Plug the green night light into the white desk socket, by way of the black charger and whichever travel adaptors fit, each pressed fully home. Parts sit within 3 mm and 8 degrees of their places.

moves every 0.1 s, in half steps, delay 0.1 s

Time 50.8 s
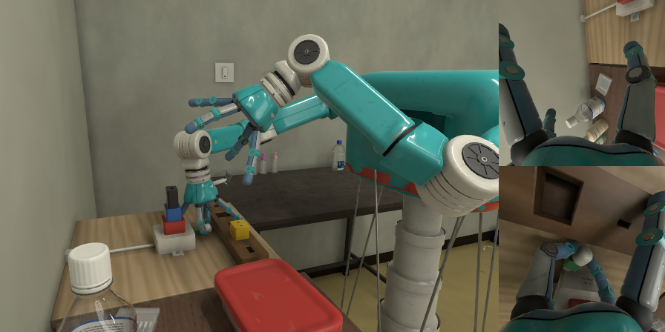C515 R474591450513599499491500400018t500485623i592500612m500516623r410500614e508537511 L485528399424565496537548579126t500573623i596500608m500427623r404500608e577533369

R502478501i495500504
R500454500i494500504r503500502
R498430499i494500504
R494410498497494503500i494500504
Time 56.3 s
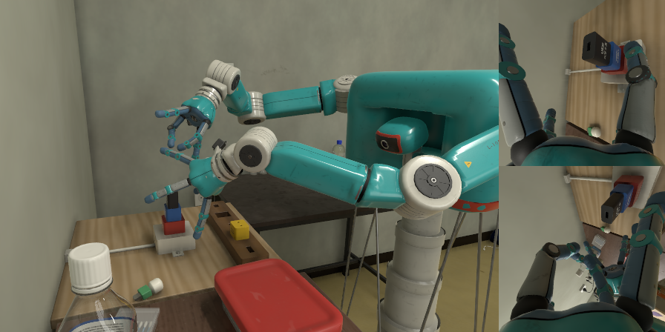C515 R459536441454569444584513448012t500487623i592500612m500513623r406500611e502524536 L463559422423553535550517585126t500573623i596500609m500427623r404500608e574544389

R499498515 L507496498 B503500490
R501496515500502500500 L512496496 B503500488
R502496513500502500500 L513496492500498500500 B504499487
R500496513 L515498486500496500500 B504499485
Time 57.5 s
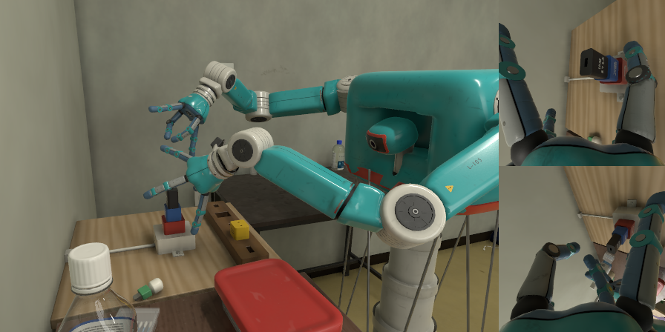C515 R450536468445569454573513433012t500487623i592500612m500513623r406500611e509524554 L461559428424553538554517583126t500573623i596500609m500427623r404500608e564555380

R501496506 L529498459500490500500 B507491480
R502496511 L529496463500490500500 B508490479
L529496462500492500500 B508489479
R499498504 L528498462500492500500 B508487481
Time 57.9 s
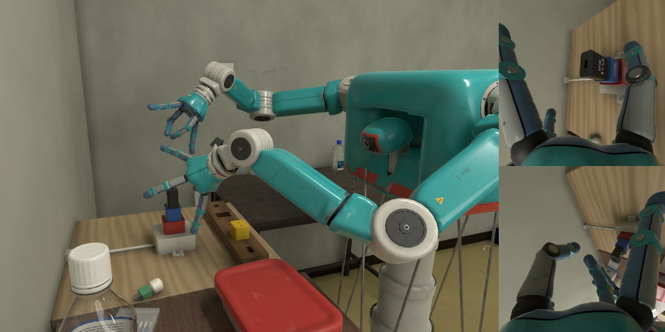C515 R448536479442569457568513428012t500487623i592500612m500513623r406500611e513524559 L461559429425553539554516582126t500573623i596500609m500427623r404500608e560559377

L530498457500490500500e527522479 B507486482
R502496500 L530496459500490500500e526522481 B507485485
R502496498500498502500 L530496459500490500500e526518478 B508485483
R500496502 L525496464500492500500 B508484484
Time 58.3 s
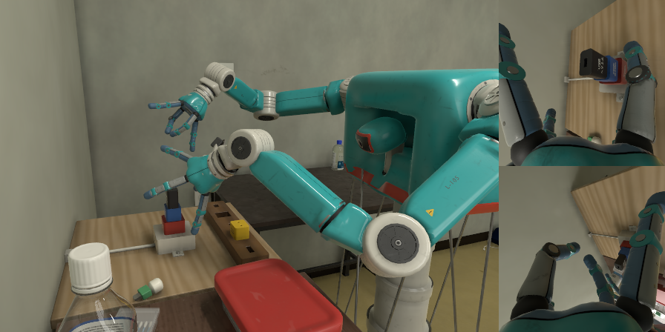C515 R446536490438569462563513423012t500487623i592500612m500513623r406500611e518524566 L462559428425553539554516583126t500573623i596500609m500427623r404500608e556564373

R498498502 L522498465500492500500 B507483487
R502496498 L525496465500492502500 B507482487
L525496469500492500500 B507481487
R500498500 L518498474498494500500 B507481489
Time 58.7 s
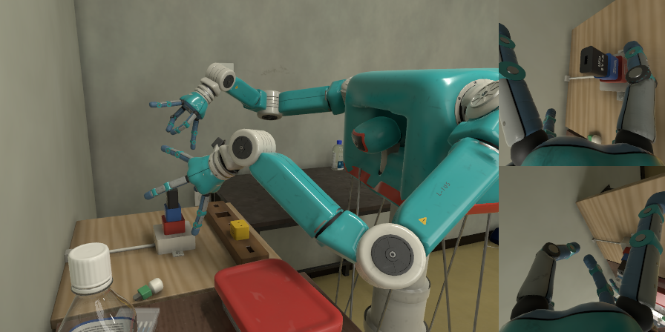C515 R445536497437569464559514421012t500487623i592500612m500513623r406500611e521524569 L462559427424553538553516583126t500573623i596500609m500427623r404500608e554566370

R500498498500498500500 L516498476498494500500 B507480490
R502496498 L516496480500494500500 B507480491
R500496498 L514496482 B507479493
R500498496 L512496484500496500500 B506479494
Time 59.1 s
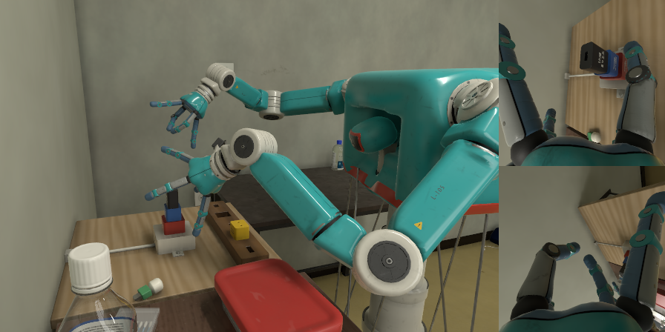C515 R444536500436569466558514420012t500487623i592500612m500513623r406500611e522524571 L463559426424553537552517584126t500573623i596500609m500427623r404500608e552567368

R500498494500498500500 L508498488 B505478496
R502496494 L508496492
R500496496
L502498498
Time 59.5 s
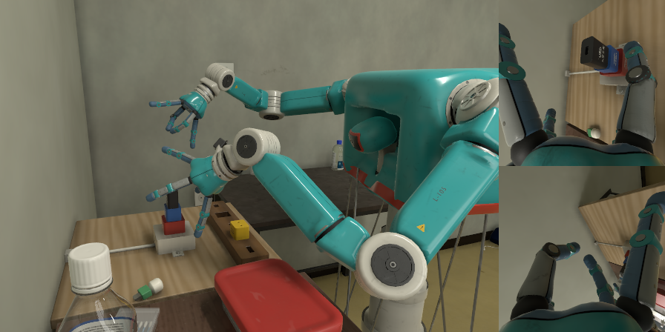C515 R444536500436569465558513420012t500487623i592500612m500513623r406500611e522524570 L463559424423553536551517584126t500573623i596500609m500427623r404500608e553568367

hold
hold
L502496500500498500500
R502498498
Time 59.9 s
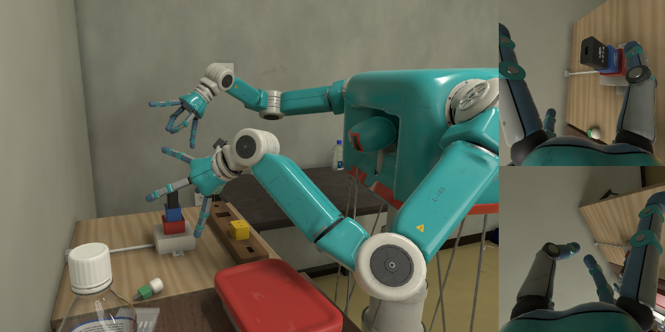C515 R444536500436569466558513420012t500487623i592500612m500513623r406500611e522524570 L463559424423553536551517584126t500573623i596500609m500427623r404500608e553568367

L502498498
R502496496
R502496498500498500500
R502496500500500500500 Lt500498500m500502500 B500500500
